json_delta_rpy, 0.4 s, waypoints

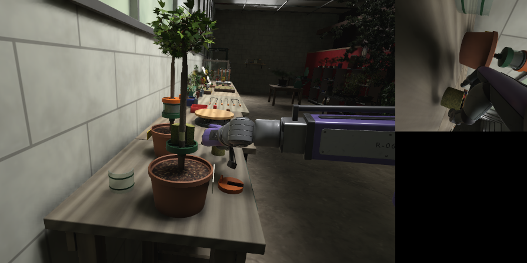R 658 -177 890, -7 -85 -52, 100 -9 1, 34, tips 15 11 122, 15 84 123, 6 37 87, -8 32 79, -18 32 70. Base. Camera 507 596 1180, 27 -92 -29, -95 -30 5

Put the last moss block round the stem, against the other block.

{"arm": {"position": {"x": -1.9, "y": -20.1, "z": -0.9}, "rotation": {"roll": 2.2, "pitch": 0.3, "yaw": -7.3}, "grip": 0.44, "thumb": {"thumb_x": -0.2, "thumb_y": -4.6, "thumb_z": 0.0}, "index": {"index_x": 0.1, "index_y": 5.1, "index_z": -0.7}, "middle": {"middle_x": -0.1, "middle_y": 0.2, "middle_z": 0.0}, "ring": {"ring_x": 0.0, "ring_y": -0.1, "ring_z": -0.2}, "little": {"little_x": 0.2, "little_y": 0.2, "little_z": 0.4}}, "base": {"forward": 0.2, "left": 0.1, "turn_left": 0.0}}
